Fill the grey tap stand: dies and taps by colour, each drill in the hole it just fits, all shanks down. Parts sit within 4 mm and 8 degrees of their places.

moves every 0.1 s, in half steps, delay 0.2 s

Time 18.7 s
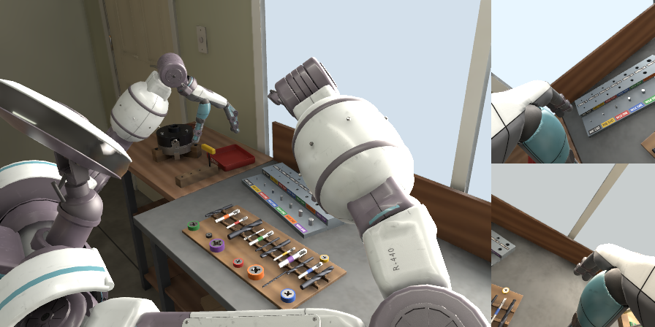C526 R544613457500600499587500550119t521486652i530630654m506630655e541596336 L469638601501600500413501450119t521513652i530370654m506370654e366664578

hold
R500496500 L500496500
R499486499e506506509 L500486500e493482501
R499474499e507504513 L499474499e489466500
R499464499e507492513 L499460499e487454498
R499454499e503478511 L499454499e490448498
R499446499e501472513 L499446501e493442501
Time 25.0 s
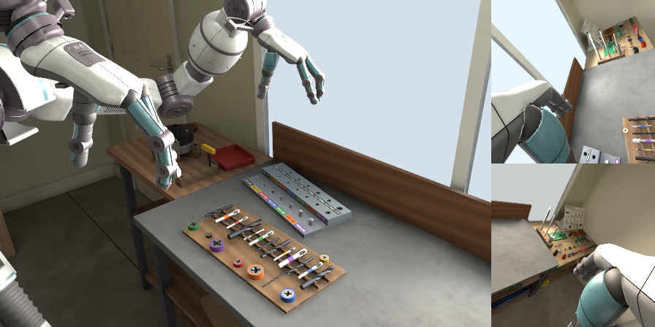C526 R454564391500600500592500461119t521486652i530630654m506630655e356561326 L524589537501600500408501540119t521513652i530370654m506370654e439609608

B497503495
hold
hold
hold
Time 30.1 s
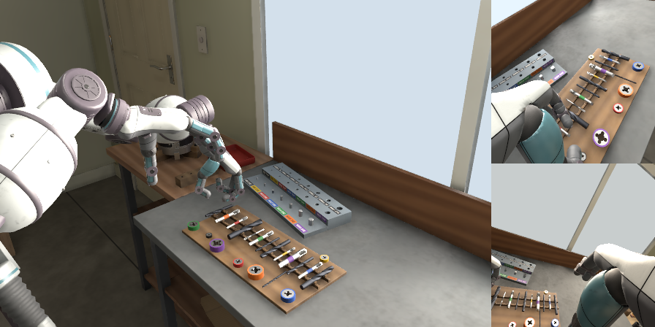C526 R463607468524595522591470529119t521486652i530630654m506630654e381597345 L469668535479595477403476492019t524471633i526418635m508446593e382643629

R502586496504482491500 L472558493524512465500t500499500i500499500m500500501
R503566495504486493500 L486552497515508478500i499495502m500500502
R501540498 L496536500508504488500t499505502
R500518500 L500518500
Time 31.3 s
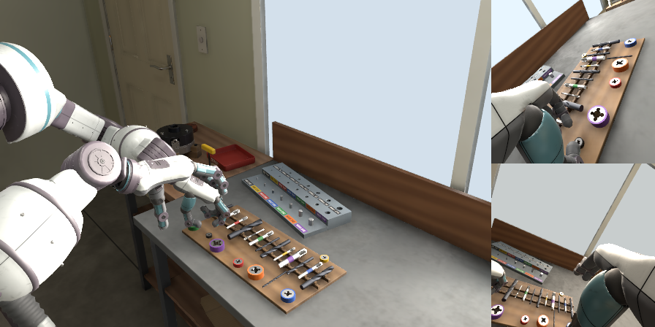C526 R463626469527592529583463542119t521486652i530630654m506630654e372612343 L465686534504600497400504499015t524467633i526417635m508446593e368648629

L500524500
L500514500
L500506500
hold
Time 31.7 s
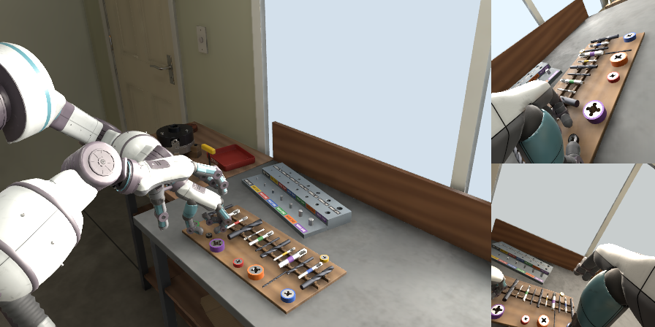C526 R463626469527592529583463542119t521486652i530630654m506630654e371611342 L465691534504600496400504499015t524467633i526417635m508446593e365650628

hold
L500500500
L500502500
L500504500
L500506500
L500506500
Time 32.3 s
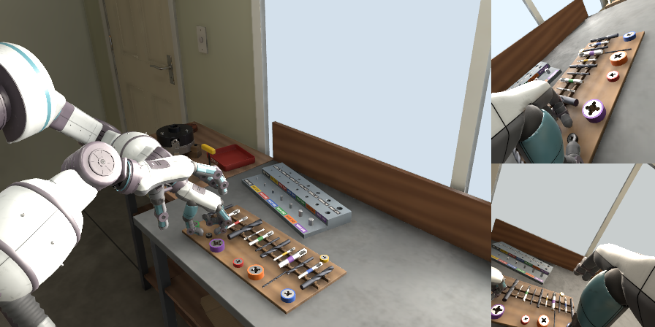C526 R463626469526592530583463542119t521486652i530630654m506630654e371611343 L465692534504600496400504499015t524467633i526417635m508446593e365650628

L500506500
L500504500
L500504500
L500504500
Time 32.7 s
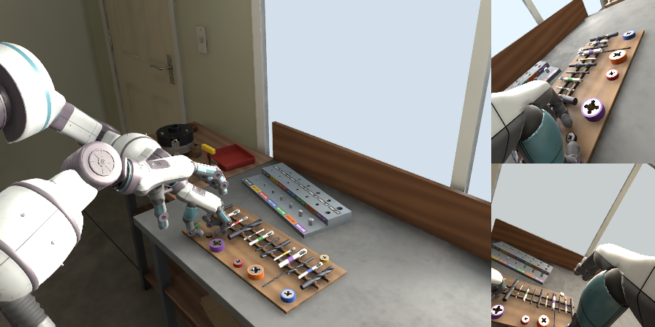C526 R463626469526592530583463542119t521486652i530630654m506630654e371611342 L465693534504600496400504499015t524467633i526417635m508446593e365650628

L500506500
hold
L500504500
L500504500e501496503
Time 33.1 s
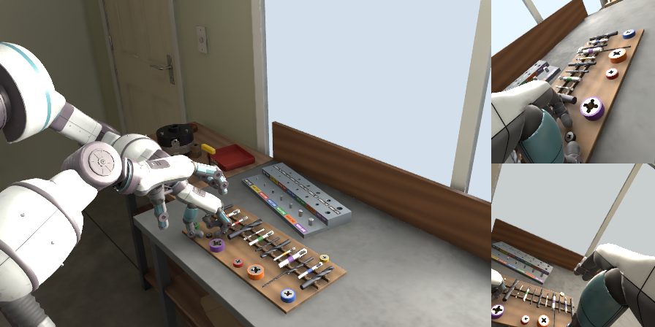C526 R463626469526592530583463542119t521486652i530630654m506630654e371611342 L465694534504600496400504499015t524467633i526417635m508446593e364651627

L499506502e501496503
L500500500e498502499
Lt500500501
hold
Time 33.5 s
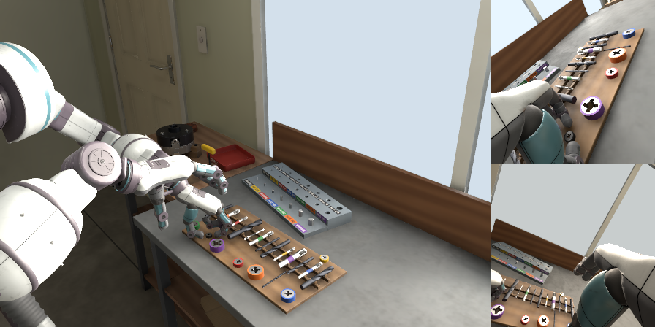C526 R463627469526592530583463542119t521486652i530630654m506630654e371611342 L465694534504600496400504499015t524467633i526417635m508446593e365650628

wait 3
L502502501
L501504503t500499500i500502500
Lt500495500i501505500
hold
Li501505500
Li500505500
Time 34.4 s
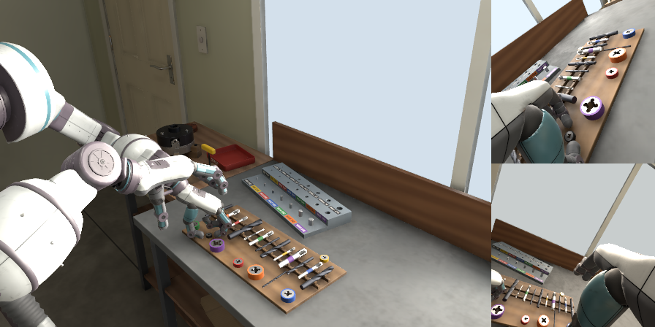C526 R463626469527592530583463542119t521486652i530630654m506630654e371611343 L465694534504600496400504499012t524465633i526420635m508446593e364651627

Li500505500
Lt500498500i500505500
Lt500497500i501505500
Lt500496500i501505500
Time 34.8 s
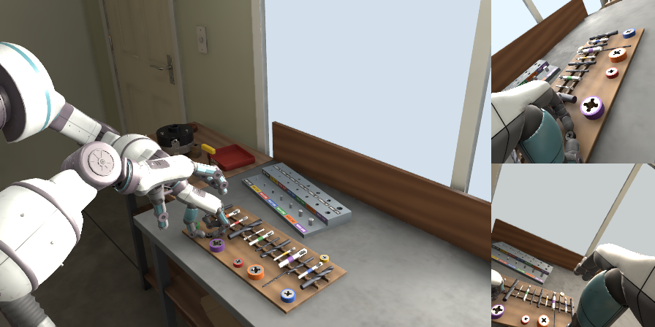C526 R463626469527592530583463542119t521486652i530630654m506630654e371611343 L465694534504600496400504499006t524462633i527425635m508446593e364650627

Lt500500499i500501499m500500499
L502504501t500498498i500502498m500500497
Lm500501496
Lt500496499i500503499m500500496
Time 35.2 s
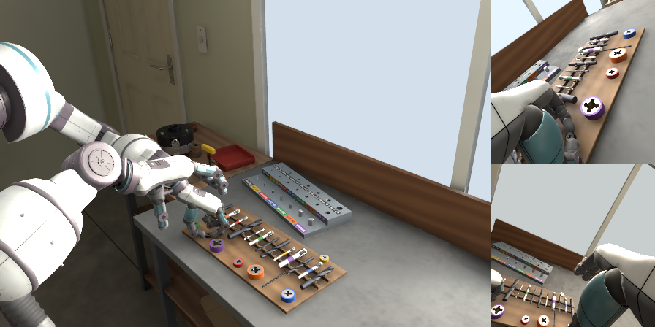C526 R463626469526592530583463542119t521486652i530630654m506630654e371611343 L465694534504600496400504499005t524462633i527428635m508446592e364651627

Lm500500496
Lm500500496
hold
L500502500m500500496
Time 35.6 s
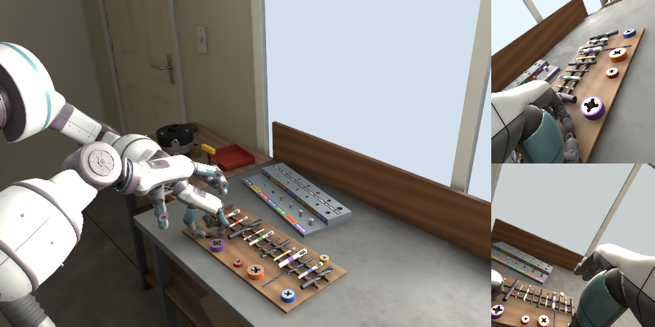C526 R463626469527592530583463542119t521486652i530630654m506630654e371611342 L465694534504600496400504499004t524461633i527428635m508446588e364651627

hold
L500500500m500500496
hold
L500498500m500499498
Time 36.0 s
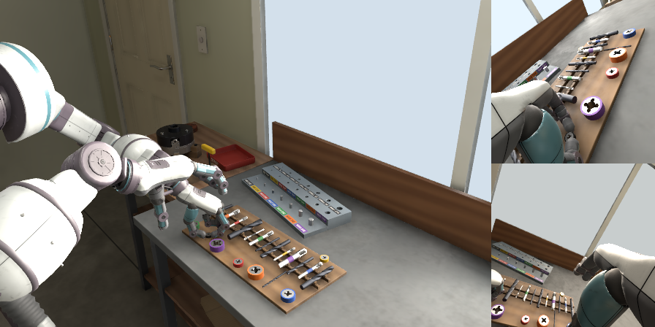C526 R463626469527592530583463542119t521486652i530630654m506630654e371611343 L465694534504600496400504499004t524461633i527428635m509446583e364651627

L500496500t500498500i500502499m500499501
L500492500t501498500m500499502
L500488500m500500503
L502478501
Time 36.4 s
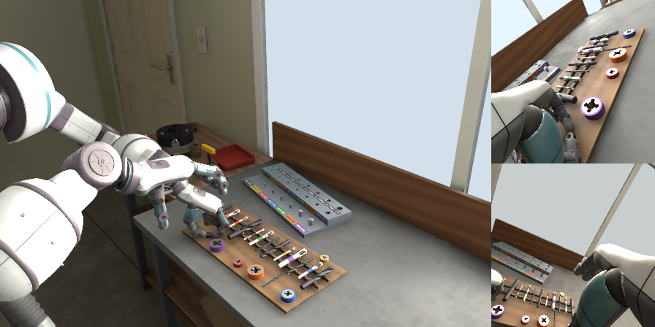C526 R463626469526592530583463542119t521486652i530630654m506630654e371611343 L465693534504600496400504499004t524461633i527428635m509445582e364650628

L503470504
L510464521500504500500
L518464540502512501500
L530470571502524501500
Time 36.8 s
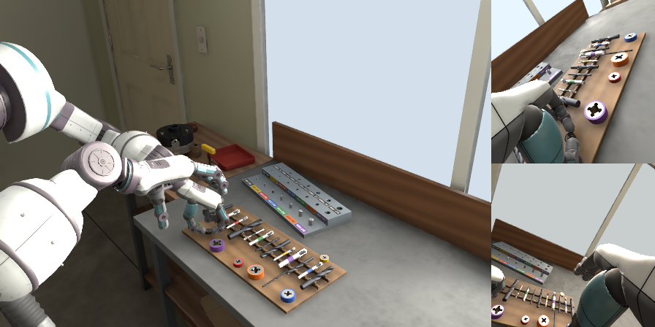C526 R463626469526592530583463542119t521486652i530630654m506630654e371611342 L466689535504600496400504499004t525461633i527428635m509445584e366648629

L541478592500536500500
L549486609497544501500t500497499i501503499
L551488617497548501500i501504499
L551490617500548500500t500496499m500500499
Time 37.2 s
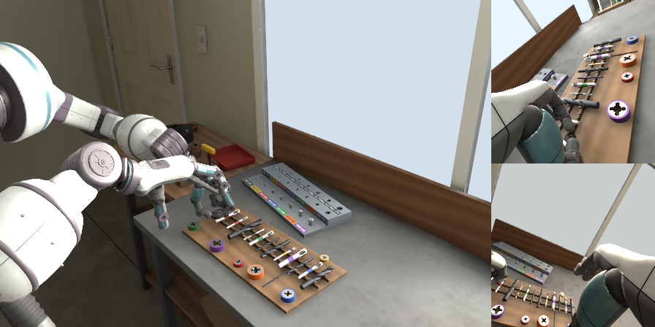C526 R463626469526592530583463542119t521486652i530630654m506630654e371611342 L472683550503600496402504519004t525461633i527428635m509445584e362629641

L551492613500546500500m500500498
L549494607500544500500i500504498m500500497
L549496605498544499500e523468507
L548496606498546499500e530492499
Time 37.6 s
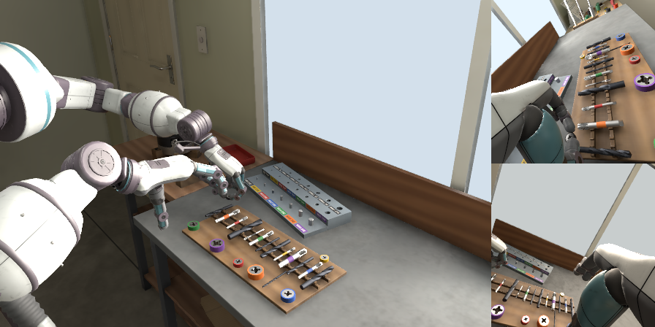C526 R463626469527592530583463542119t521486652i530630654m506630654e371611342 L482681573501600495413504550004t524461634i527428636m509445583e363611648

L550496610499546502500
L550498607499546502500
L547502599500544500500
L540506587502538501500e570484490
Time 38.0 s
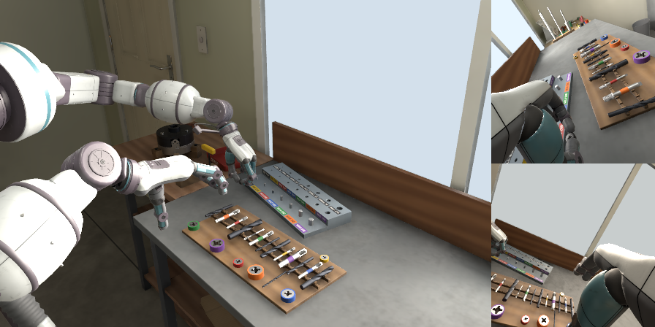C526 R463626469527592529583463542119t521486652i530630654m506630654e371611342 L494680598500600494436505577004t524461634i527428636m509445581e372610647

L533512572502530501500e567476491
L523516554502522501500e555478492
L515518537502514501500
L507514521502508501500
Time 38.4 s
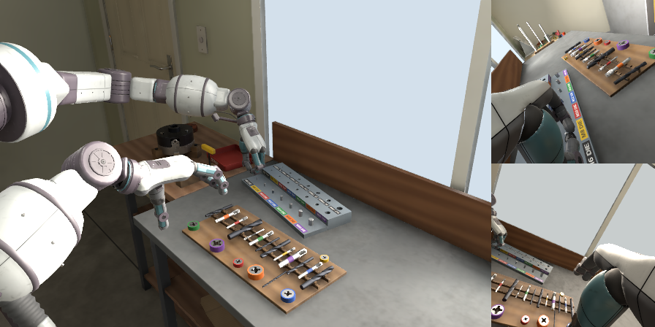C526 R463626469527592529583463542119t521486652i530630654m506630654e371611343 L500681612499600494454505588004t524461634i527428636m509445581e384607645

L504512511502504501500
L501508503
hold
L500502500
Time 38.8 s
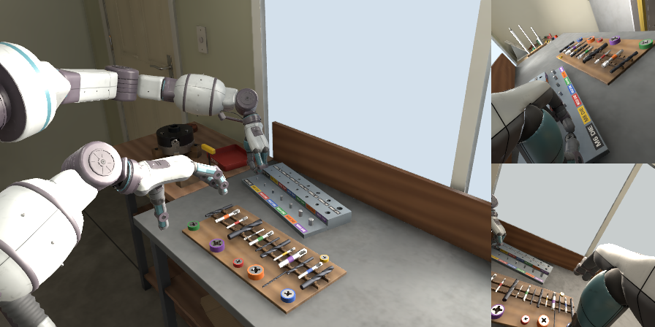C526 R463626469526592529583463542119t521486652i530630654m506630654e371611343 L502684617498600494459504591004t524461634i527428636m509445581e388606644

hold
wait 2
L501504498498500499500
L501508498494500499500
L501510498491500500500
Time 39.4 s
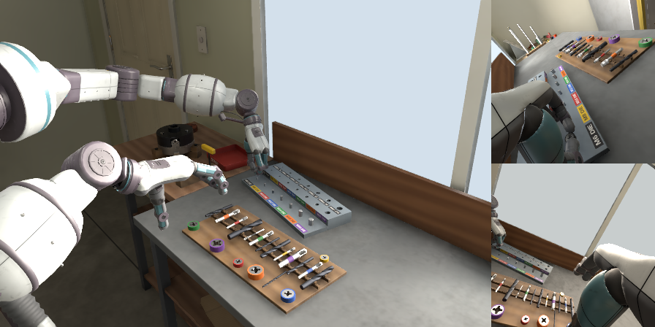C526 R463626469526592530583463542119t521486652i530630654m506630654e371611343 L502685616498600494459504591004t524461634i527428636m509445581e388607644

L501510498491500500500
L503508499491500500500
L503508499491500500500
L503504499
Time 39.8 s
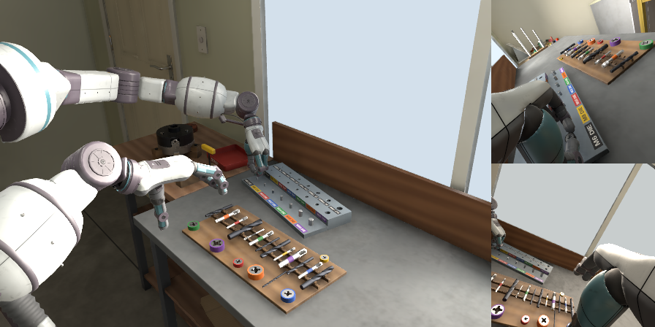C526 R463626469526592529583463542119t521486652i530630654m506630654e371611343 L502687616498599489459509591004t524461634i527428636m509445581e389609643

hold
hold
hold
L498502499497500501500
hold
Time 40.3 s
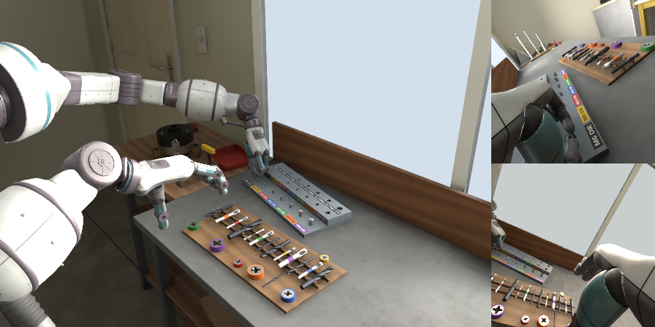C526 R463626469526592530583463542119t521486652i530630654m506630654e371611343 L502687616498599486459512590004t524461634i527428636m509445581e389610643

L499506502
L500506500e506496501
L500508500
hold
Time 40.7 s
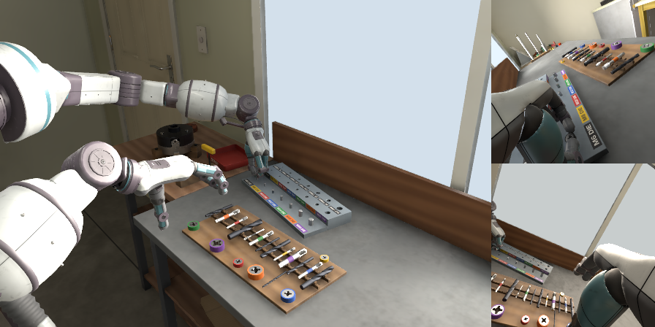C526 R463626469526592529583463542119t521486652i530630654m506630654e371611343 L502688616498599485459513590004t524461634i527428636m509445581e389610643

L500504500
hold
L500504500
L500502500
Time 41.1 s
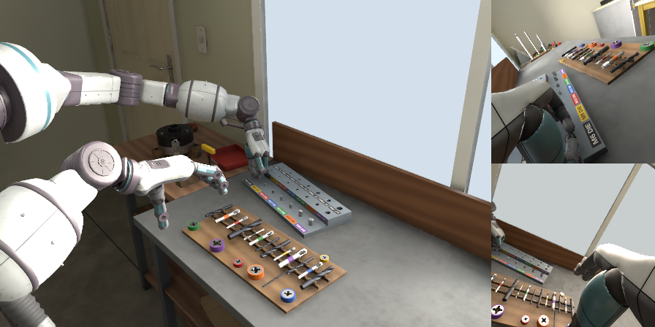C526 R463626469526592529583463542119t521486652i530630654m506630654e371611343 L502689616498599485459513590004t524461634i527428636m509445581e390610642

L500506500
L500508500
L500510500
L500508500
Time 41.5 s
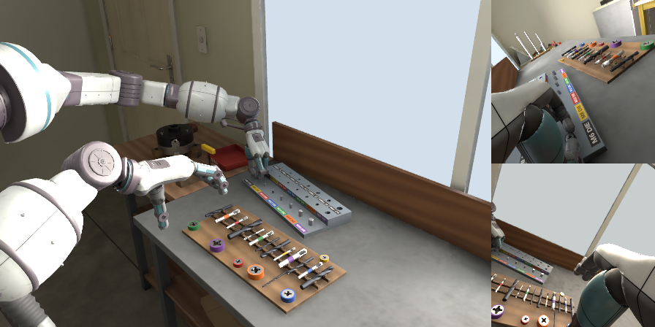C526 R463626469526592530583463542119t521486652i530630654m506630654e371611343 L502690616498599485459513590004t524461634i527428636m509445581e390611642

L500506500
hold
hold
Lt500498499i500502499
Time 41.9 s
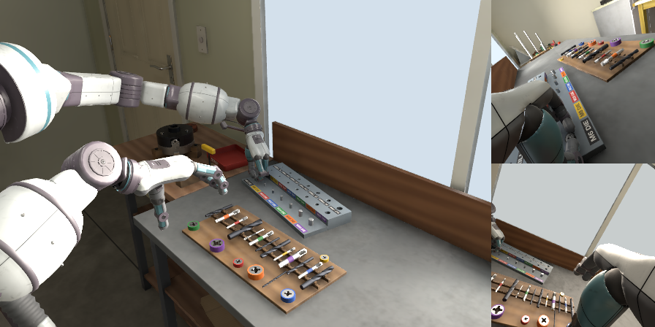C526 R463626469526592530583463542119t521486652i530630654m506630654e371611343 L502691616498599485459513590004t524461634i527428636m509445581e390611642

Lt500499500i500500501
Lt500501500i500499500
hold
Lt500502500i500498500
Lt500502500i500498500
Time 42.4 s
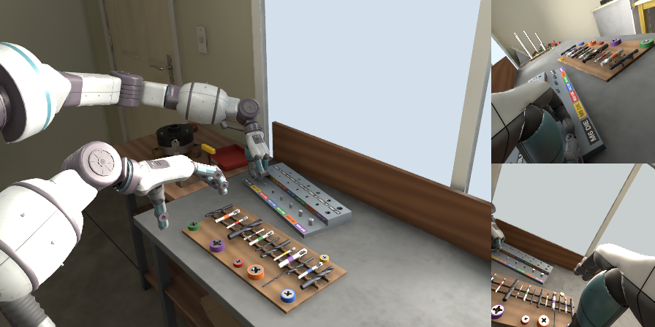C526 R463626469526592530583463542119t521486652i530630654m506630654e371611343 L502692616498599485459513590005t524462634i527428636m509445581e390611642

Lt500506501i499495500m500500501
Lt500507501i499493499m500501506
Lt500507500m500500508
Lm500500508
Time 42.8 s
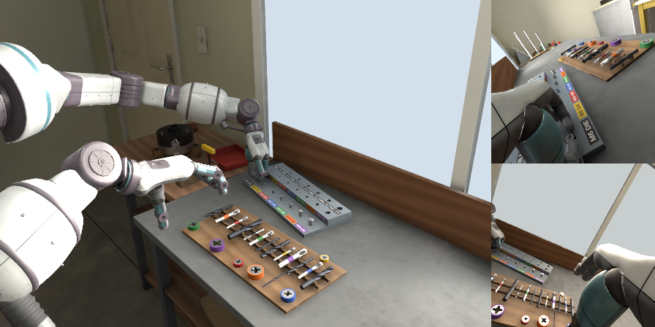C526 R463626469526592530583463542119t521486652i530630654m506630654e371611342 L502691615498599485459513590011t524466634i526423636m509446583e390611642

L500490500m500500506
L501468498t500501500m500500504
L505452485496500498500t500503500i499495500e496482507
L512448463494500499500t500501500e503486504
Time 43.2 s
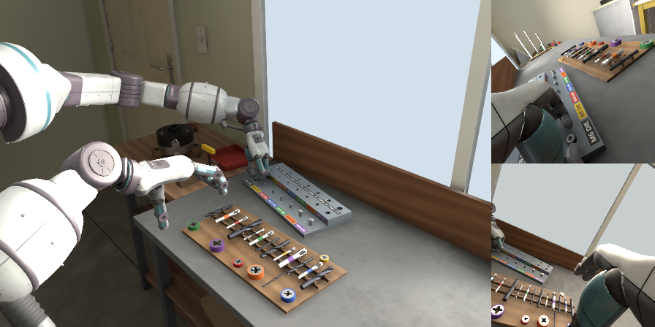C526 R463626469526592530583463542119t521486652i530630654m506630654e371611343 L503687615498599485458513590017t524470633i526419635m509446592e390611643

L523458436489500499500t500499500e515494496
L535470408485498499500i500499500e529502490
L544482390482498500500e537502485
L545488382483496498500e540508482
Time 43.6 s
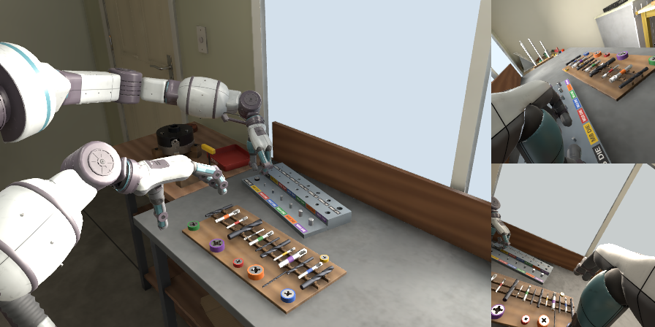C526 R463626469527592529583463542119t521486652i530630654m506630654e371611343 L507680603499598478458519589019t524470633i525415635m509446592e392609642

L545492382486494497500e541512480
L542496384489494499500e542510478
L540498388491494500500e541514476
L541496386496492500500e534542468
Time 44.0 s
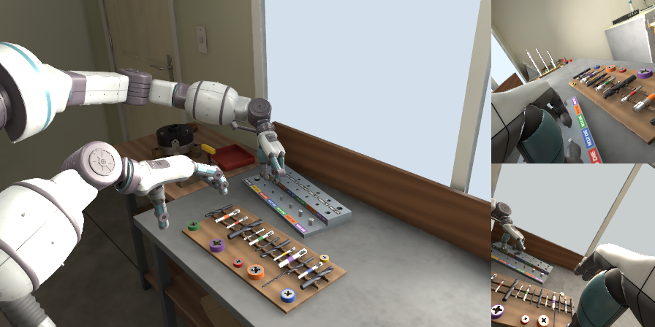C526 R463627469526592529583463542119t521486652i530630654m506630654e372612343 L516678579499595469456527585019t524469633i525415635m509446593e401609638

L543498383498490499500e531566460
L543498376500488500500
L547496374504488502500
L546494371508488502500
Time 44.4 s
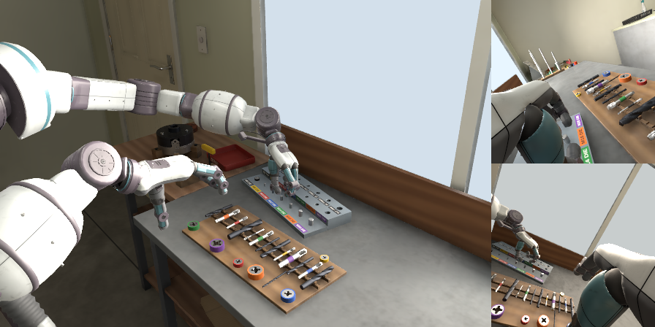C526 R463627469526592529583463542119t521486652i530630654m506630654e372612343 L524678556500595467450528582019t524469633i525415635m509446593e409619631

L547496369511486501500
L547498369515484501500
L547498369518482500500
L546502371522482500500
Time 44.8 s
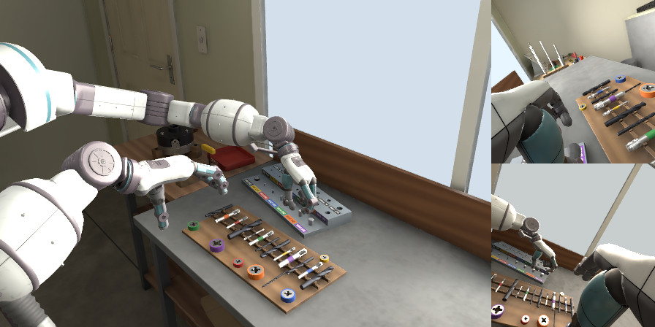C526 R463626469526592529583463542119t521486652i530630654m506630654e372611343 L534677530500597475442521579019t524469633i525415635m509446593e422625619

L543510378522482500500
L535520397522484500500
L527530424518488500500
L516538459512492499500
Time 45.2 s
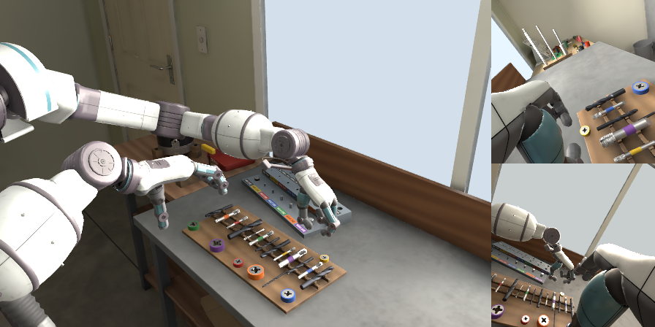C526 R463626469526592529583463542119t521486652i530630654m506630654e372611343 L542679507501599489433509574019t524469633i525415635m509446593e436630601

L505538485
L501526498503498499500
L500510500
hold
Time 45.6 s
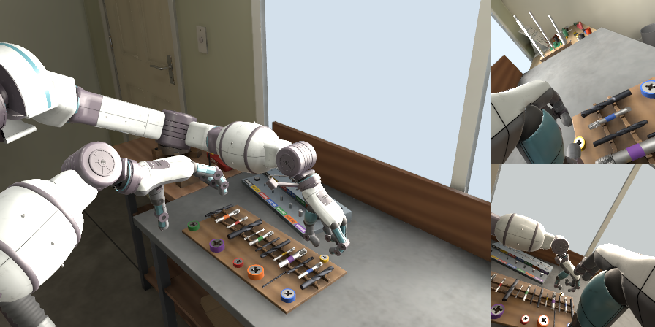C526 R463626469526592529583463542119t521486652i530630654m506630654e372612342 L544686501501600495430504572019t524469633i525415635m509446593e438634595

hold
L501512498
L501522498
L499532497
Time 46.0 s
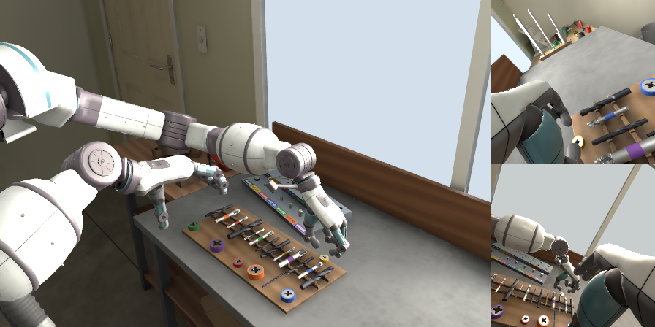C526 R463626469527592530583463542119t521486652i530630654m506630654e371611342 L544687501501600495430504571019t524469633i525415635m509446593e438634595

L499530497
L500526500
L500518500501498498500
L499510502
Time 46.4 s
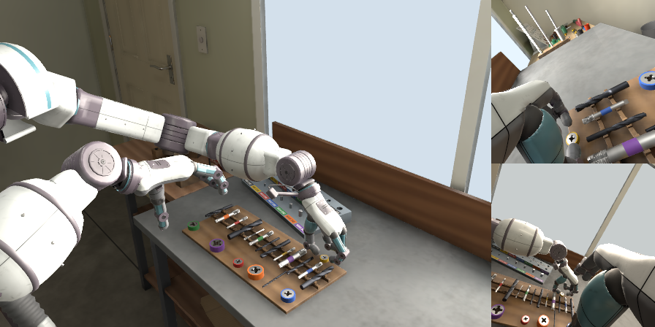C526 R463626469526592529583463542119t521486652i530630654m506630654e372612342 L544693501501600495430504571019t524469633i525415635m509446593e438636593

hold
hold
Lt500499500i500502500
Lt500496500i500505500
hold
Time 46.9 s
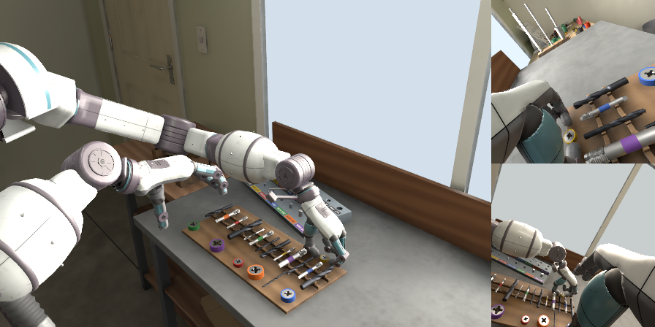C526 R463626469526592530583463542119t521486652i530630654m506630654e372611342 L544693501501600495430505571018t524468633i525415635m509446593e437637593

Lt500496500i500505500
Li500505500
Lt500498500i500505500
Lt500498500i501505500
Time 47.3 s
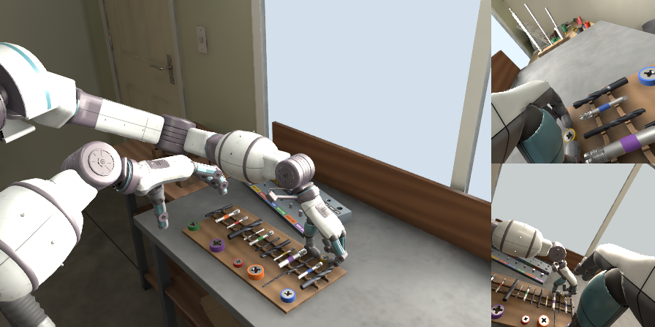C526 R463626469526592530583463542119t521486652i530630654m506630654e372612342 L544693501501600495430505571011t524465633i526421635m509446593e437637593

Lt500497500i501505500
Lt500501500i500501500
Lt500499499i500502499m500500499
Lt500497499i500503498m500501496
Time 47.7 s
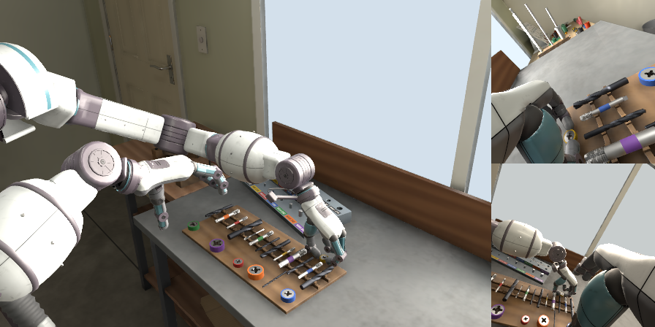C526 R463626469527592530583463542119t521486652i530630654m506630654e372611342 L544693501502600495430505571009t524464633i527424636m509446593e437637593

hold
Lt501495499i501504499m500500496
Lm500500496
Lm500500496
